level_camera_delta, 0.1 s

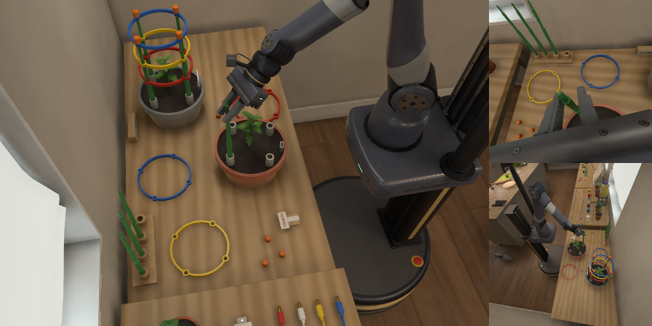R -61 880 750, -61 72 -33, -48 0 88, 23. Base. Camera 1213, -1 83 56, 100 1 0

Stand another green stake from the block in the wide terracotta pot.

R515493508500500500510 B500500500
